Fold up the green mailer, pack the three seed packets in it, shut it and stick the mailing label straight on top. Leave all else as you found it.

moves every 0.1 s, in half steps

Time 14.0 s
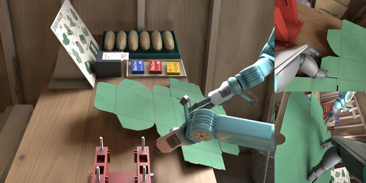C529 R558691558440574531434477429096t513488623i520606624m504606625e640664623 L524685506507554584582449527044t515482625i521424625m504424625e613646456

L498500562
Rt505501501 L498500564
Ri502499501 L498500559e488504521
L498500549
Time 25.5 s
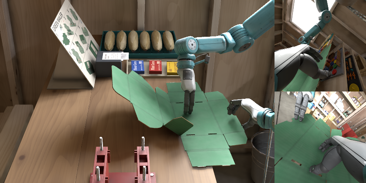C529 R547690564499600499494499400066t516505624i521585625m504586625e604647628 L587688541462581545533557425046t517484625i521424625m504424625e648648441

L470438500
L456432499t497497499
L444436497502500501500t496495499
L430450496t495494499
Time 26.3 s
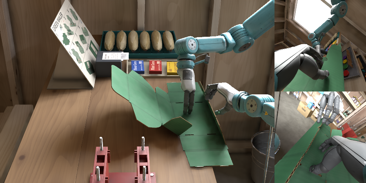C529 R547690564499600499494499400066t516505624i521585625m504586625e604647628 L564673540462580545534558426044t516482624i521424625m504424625e627639438

L450520496t494495500
L470518497
L485508496
L509496485t496500500
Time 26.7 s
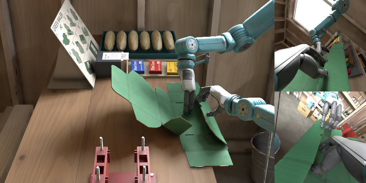C529 R547690564499600499494499400066t516505624i521585625m504586625e604647628 L560675539461580545533558426039t514478624i521424625m504424625e622637439

L532484469t496501500
L555488452t497503500
L566496437500498497500t499504500
L551506444501492488500t499505500
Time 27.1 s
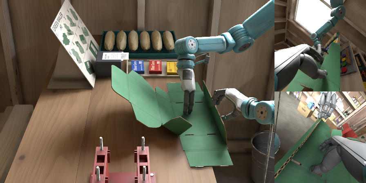C529 R547690564499600499494499400066t517505624i521585625m504586625e604647628 L572673528462581544535557426042t512480624i521424625m504424625e632633430

L526510460504484478500t500504501
L507512475505478474500t501503501
L502514481505478471500t502502500
L501516483505478471500
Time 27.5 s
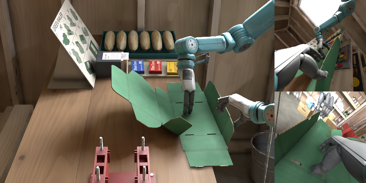C529 R547690564499600499494499400066t517505624i521585625m504586625e604647628 L574675523470585543554552434045t513484625i521424625m504424625e641633429

L497518480504476472500t502499500
L498526473504476472500
L498534463502478474500
L498536463500482480500
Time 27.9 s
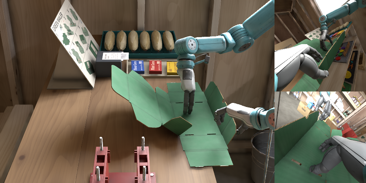C529 R547690564499600499494499400066t517505624i521585625m504586625e604647628 L575682516482589541575539447044t515483625i521424625m504424625e646635429

L499532472501488486500
L497520485501494493500
L496510495
hold
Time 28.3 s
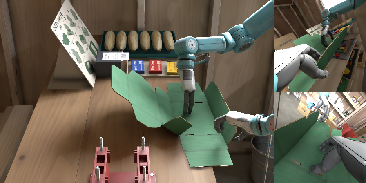C529 R547690564499600499494499400066t517505624i521585625m504586625e604647628 L575685513484590541579536450044t515483625i521424625m504424625e648635429

hold
L480496497502502491500
L461492492502506484500
L446490494499510482500
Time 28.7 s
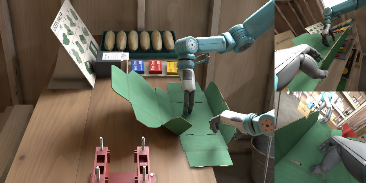C529 R547690564499600499494499400066t517505624i521585625m504586625e604647628 L570684512492591542580531448044t515483625i521424625m504424625e641632427

L444490500495516484500
L443488514494524488500
L447486530495528494500
L453484547495522496500
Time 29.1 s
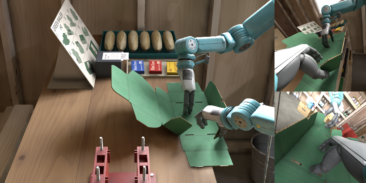C529 R547690564499600499494499400066t517505624i521585625m504586625e604647628 L560682516506592538572523434046t516484625i521424625m504424625e623627430

L464486560495512494500t499498499
L479490567490498490500t499497499
L491496567487484487500
L506502558489474489500
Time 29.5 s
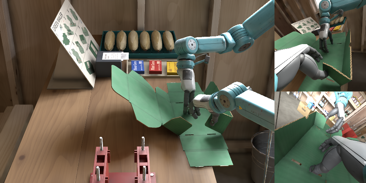C529 R547690564499600499494499400066t517505624i521585625m504586625e604647628 L557680530512594531576512436045t514483624i521424625m504424625e613632440

L513508545492470491500t501497500
L516510532495476494500
L513510523498484496500t502498500
L505506509500496497500
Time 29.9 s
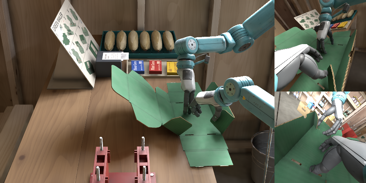C529 R547690564499600499494499400066t517505624i521585625m504586625e604647628 L560681536511595530585507448043t514481624i521424625m504424625e613638446

L496502499498506499500
L486498489498520499500t502500500
L482496481500530500500t502501500
L484494472501536498500t501501501
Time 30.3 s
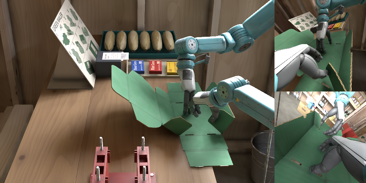C529 R547690564499600499494499400066t517505624i521585625m504586625e604647628 L558681533516595527576506435042t516481624i521424625m504424625e610634445

L488496470500538497500t501502501
L488498466498538499500
L490502464497538500500t499501500
L485504458499538504500
